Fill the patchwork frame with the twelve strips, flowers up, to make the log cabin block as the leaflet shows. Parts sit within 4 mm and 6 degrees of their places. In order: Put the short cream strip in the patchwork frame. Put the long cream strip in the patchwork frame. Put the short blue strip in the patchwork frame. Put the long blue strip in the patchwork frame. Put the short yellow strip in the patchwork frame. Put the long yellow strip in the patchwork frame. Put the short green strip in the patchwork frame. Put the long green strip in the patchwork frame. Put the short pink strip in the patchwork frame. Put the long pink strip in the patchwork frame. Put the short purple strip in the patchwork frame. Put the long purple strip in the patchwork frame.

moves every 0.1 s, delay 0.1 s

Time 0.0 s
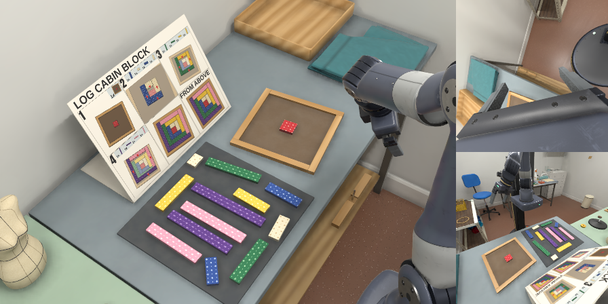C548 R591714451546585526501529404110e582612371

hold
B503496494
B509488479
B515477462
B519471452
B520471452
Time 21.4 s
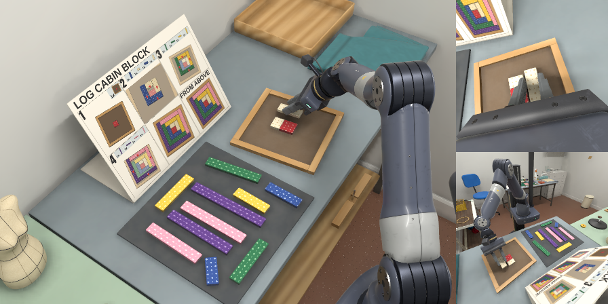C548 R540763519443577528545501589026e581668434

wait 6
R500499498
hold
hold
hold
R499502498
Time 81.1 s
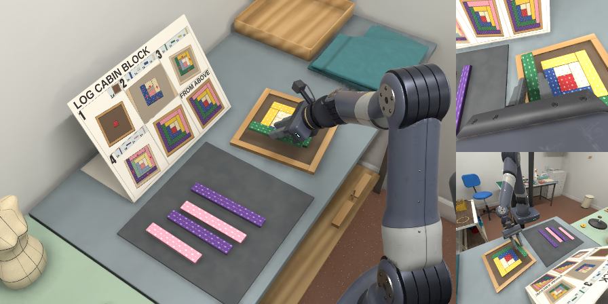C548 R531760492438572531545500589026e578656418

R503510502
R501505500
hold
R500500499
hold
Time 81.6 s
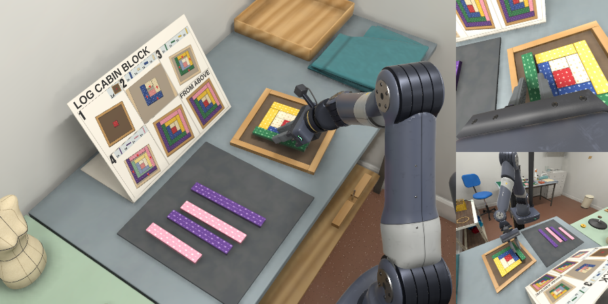C548 R532764493438573530545501589026e578657420

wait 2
R500502500500501500500
R500505500
R500507499
R501506500
R501503501
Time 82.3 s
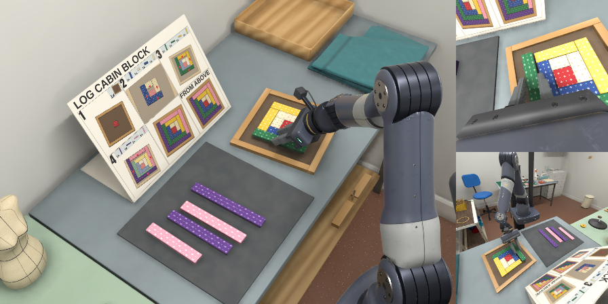C548 R532766493438573531546501589026e578658422

R502501502
R502500502
R501500501500500500511
hold
hold
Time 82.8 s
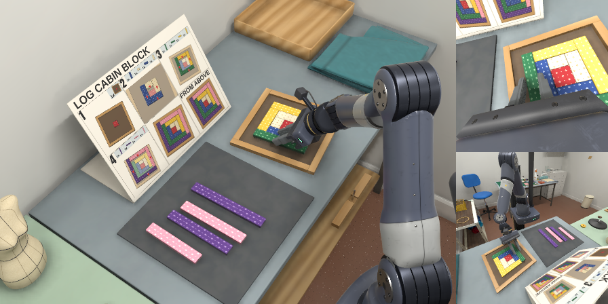C548 R532767494438573530546501589035e578659423

hold
hold
hold
R499493498501500500500
R496487494502501500500
R487488484501502500500
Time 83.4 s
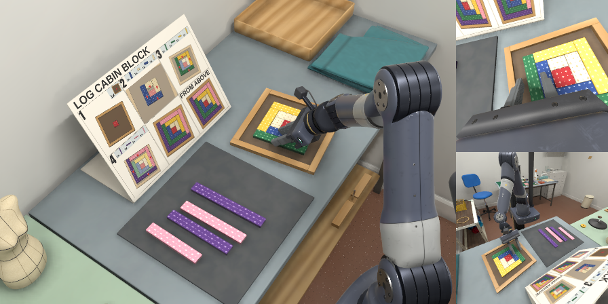C548 R531764493439572532546500589037e578657420

R478492473499504500500
R471494465498504499500
R467494461499504499500
R465494459499504499500
R465494458499503500500
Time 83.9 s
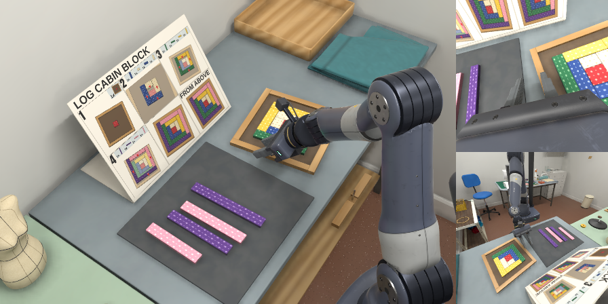C548 R518761477442574535552501585037e573652410

R465495459499502500500
R465497459
R465497458500501500500
R465498458500501500500
R466499459500501500500
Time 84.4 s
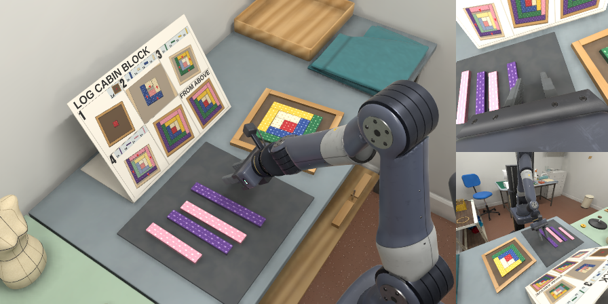C548 R497759453444574537555500583037e565648394

R465500459
R465500458500501501500
R465501458
R466502459500501501500
R466503460500501501500
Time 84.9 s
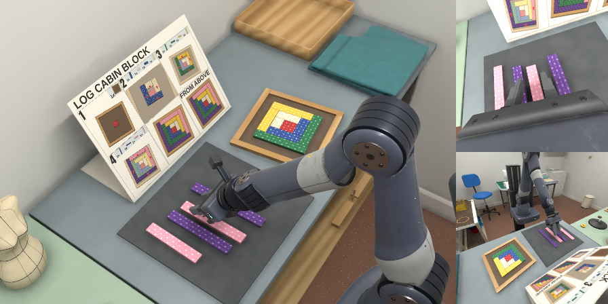C548 R478760430445574539557500582037e556649386

R470503464500501501500
R475503470500502501500
R483503479
R490504487
R497504495
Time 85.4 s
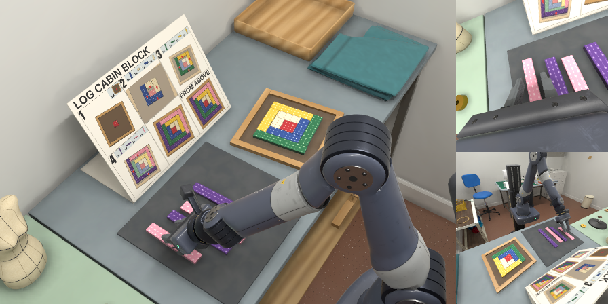C548 R466762416445573540559500580037e548652381

R499503499
hold
R501500501
hold
hold
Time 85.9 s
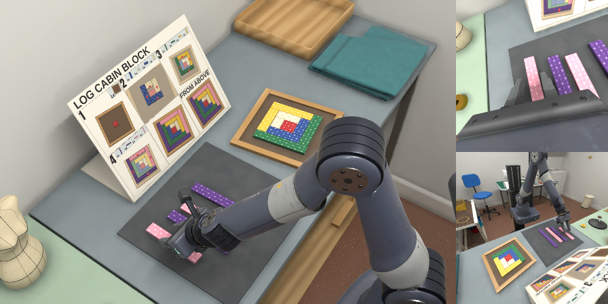C548 R466764416445573540559500581037e547652381

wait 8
R501505500
R501510500
R500511500500501500500
R501508500
hold
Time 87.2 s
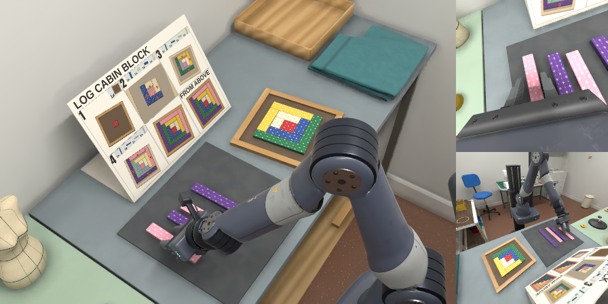C548 R466767416445573540560500580037e544654381

R501500501
hold
R501500500500500500463
hold
hold
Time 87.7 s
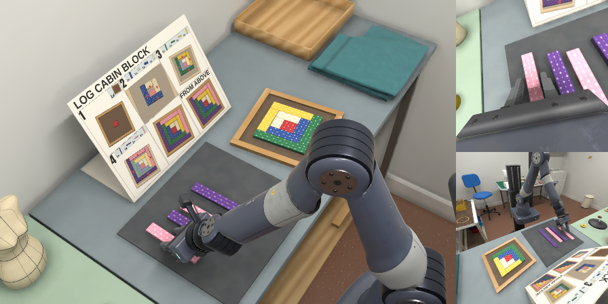C548 R466768416446573541560500580028e543654382

hold
hold
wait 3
R501492501500500502500
R502485503501501503500
R509484515502505502500
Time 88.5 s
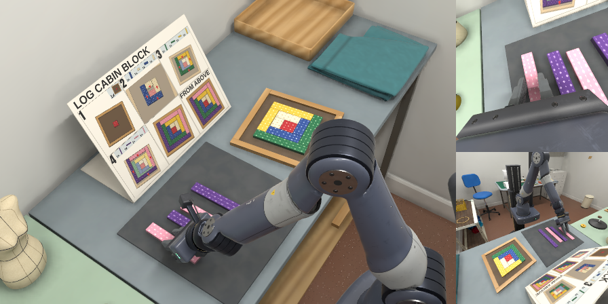C548 R466766416444572541560501580026e546653381

R516488528502510501500
R521491538502514501500
R524494544502517500500
R525496546502518499500
R525496546502518499500
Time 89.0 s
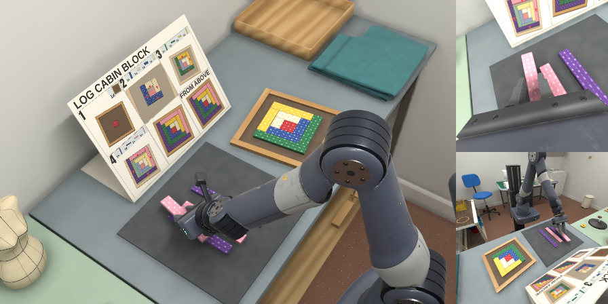C548 R474761431453570553574499567026e549652384

R525496545502518499500
R524497545502518498500
R525498545502518498500
R525498545501518499500
R525498544501518500500
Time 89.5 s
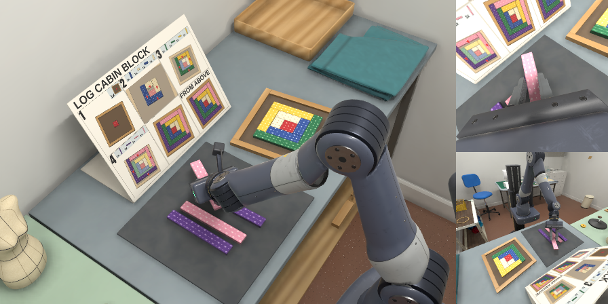C548 R487760456475569568592495539026e549653391

R524498544501518500500
R525499544500518499500
R525500544500518499500
R525500544500518500500
R524500544500518501500
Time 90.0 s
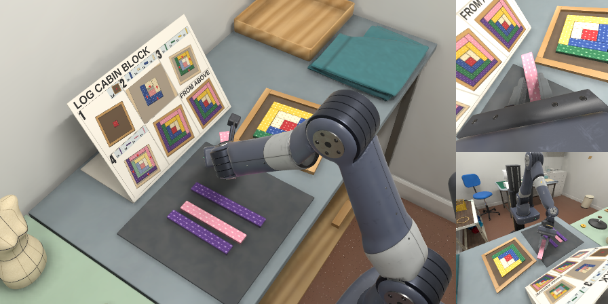C548 R501760482502569572600494503026e547659404

R525501544499518502500
R525502545499518502500
R525502545499517502500
R525502543499516502500
R523502539499515503500
